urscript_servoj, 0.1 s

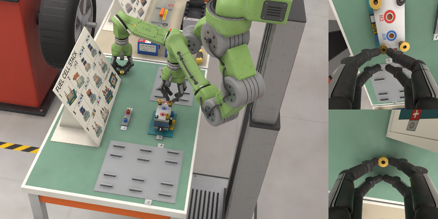R joints 6 4 23 73 136 125 115, 510 -242 14, 1 1 -100, 97 26 1, 15, tips 18 -15 147, 18 16 147, -18 6 143, -18 -8 144. L joints -50 -44 59 98 118 150 -23, 246 3 106, 0 1 -100, 98 -18 0, 9, tips 18 12 147, 18 -12 147, -18 -12 146, -18 12 146. Torso joints 820. Base. Camera 117 1385 1296, 8 -73 -67, -99 -16 5
servoj([0.1069, 0.0785, 0.4087, 1.2735, 2.3796, 2.1869, 2.0039]) # right
rq_move(225) # right
set_thumb([0.018, -0.015, 0.147]) # right
set_index([0.018, 0.016, 0.147]) # right
set_middle([-0.018, 0.006, 0.143]) # right
set_ring([-0.018, -0.008, 0.144]) # right
servoj([-0.8700, -0.7721, 1.0374, 1.7146, 2.0542, 2.6254, -0.3951]) # left
rq_move(238) # left
set_thumb([0.018, 0.012, 0.147]) # left
set_index([0.018, -0.012, 0.147]) # left
set_middle([-0.018, -0.012, 0.146]) # left
set_ring([-0.018, 0.012, 0.146]) # left
set_torso([0.820])
set_base([0.000, 0.000, 0.0000])

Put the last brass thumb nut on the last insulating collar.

servoj([0.1068, 0.0792, 0.4071, 1.2724, 2.3810, 2.1842, 2.0060]) # right
rq_move(255) # right
set_thumb([0.018, -0.007, 0.144]) # right
set_index([0.018, 0.004, 0.143]) # right
set_middle([-0.018, 0.004, 0.143]) # right
set_ring([-0.018, -0.007, 0.144]) # right
servoj([-0.8427, -0.7445, 1.0248, 1.7044, 2.0461, 2.6348, 0.0428]) # left
rq_move(237) # left
set_index([0.018, -0.013, 0.147]) # left
